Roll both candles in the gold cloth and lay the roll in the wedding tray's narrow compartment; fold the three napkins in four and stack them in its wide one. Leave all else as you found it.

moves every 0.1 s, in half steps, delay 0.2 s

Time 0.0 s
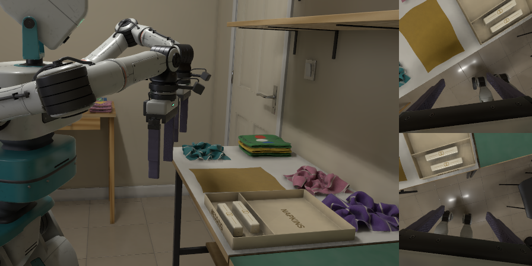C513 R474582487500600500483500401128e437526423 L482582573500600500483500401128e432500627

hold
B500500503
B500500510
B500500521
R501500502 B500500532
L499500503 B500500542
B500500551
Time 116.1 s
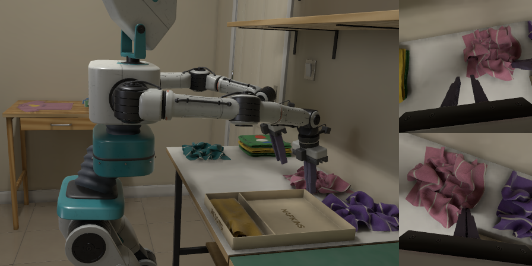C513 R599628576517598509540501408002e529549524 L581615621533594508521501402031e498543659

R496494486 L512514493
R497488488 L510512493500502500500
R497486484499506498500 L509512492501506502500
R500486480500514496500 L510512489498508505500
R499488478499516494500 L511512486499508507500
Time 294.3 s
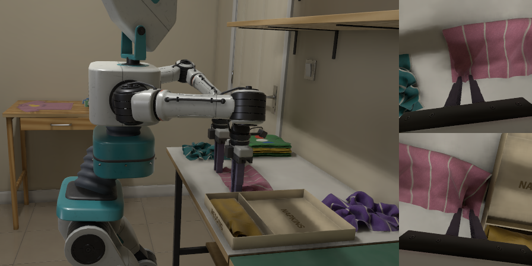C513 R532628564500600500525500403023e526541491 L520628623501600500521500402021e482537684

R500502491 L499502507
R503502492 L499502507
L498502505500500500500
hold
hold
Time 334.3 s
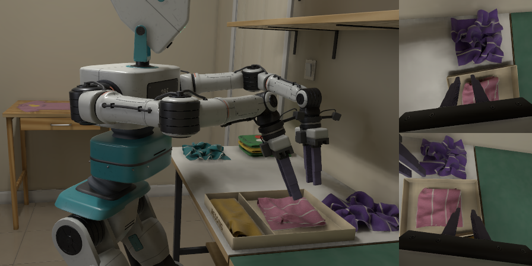C513 R567604503538591487499487401033e486543461 L591609547513598488522486403033e548536622

R544498450515512500500 L519506494517500499500
R526500469509508500500 L511504495
hold
hold
R500498500
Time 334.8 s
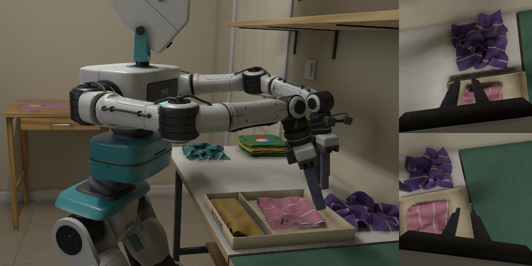C513 R578604490536593496487500401033e486545461 L596611546513599503522500402033e547537607

L503502501500500500497
L510520502499498507500
L515538504497498512495
L518548505497500514500
L518546505497500514500
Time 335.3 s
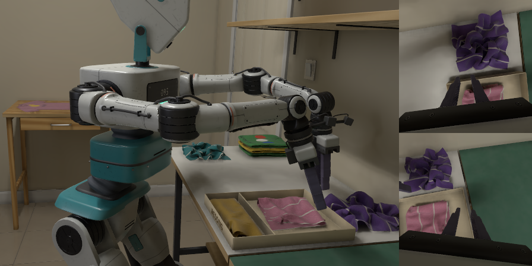C513 R578603490537593495487500401033e486545461 L597612546511599503522500403033e547538606

L511538504
L505532502
L503530501
L502528499
L502516499
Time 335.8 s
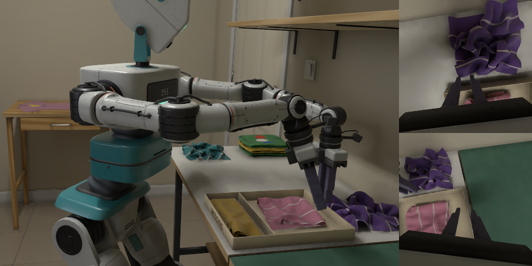C513 R578603490537593495487500401033e486545461 L600623547502600501523500403028e546547599

hold
L500500500
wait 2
L500502500
L500504500
L500506500
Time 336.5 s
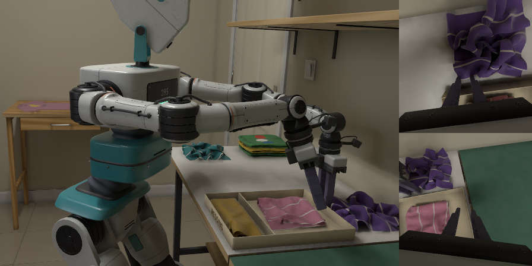C513 R578603490537593495487500401033e486545461 L601627547502600501523500403028e546549599

L500506500
L500506500
L500508500500500500495
hold
hold
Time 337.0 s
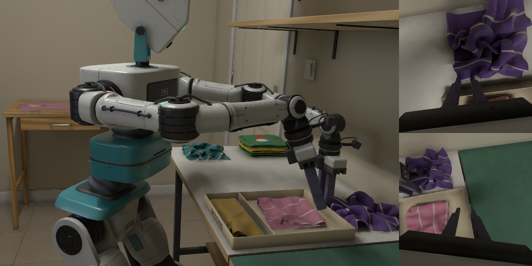C513 R578603491537593495487500401033e486545461 L601628547502600501523500403028e546550599

hold
L498506501500500500495
hold
L500506500501500502495
hold
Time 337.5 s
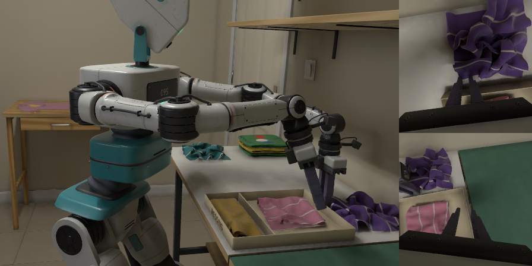C513 R578603491537593495487500401033e486545461 L601628547503600501523500403019e546550599

L500506500498500501495
hold
L499508503500500500497
L498506501
L498506501500500500495
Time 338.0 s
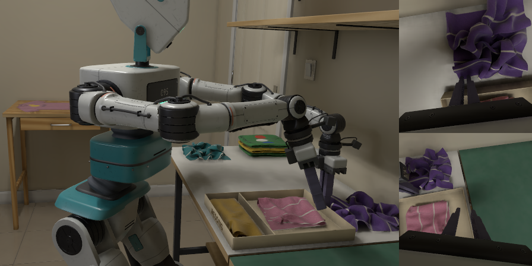C513 R578603491537593495487500401033e486545461 L601628547502600500523500403009e546550599

hold
hold
L500506500501500502500
hold
hold
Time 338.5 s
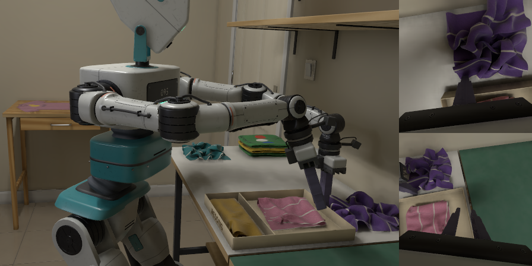C513 R578603491537593495487500401033e486545461 L601628547503600500523500403000e546550599

L499490503502500495500
L496480506502500490500
L495472509502500490500
L497470508502500490500
L498482505
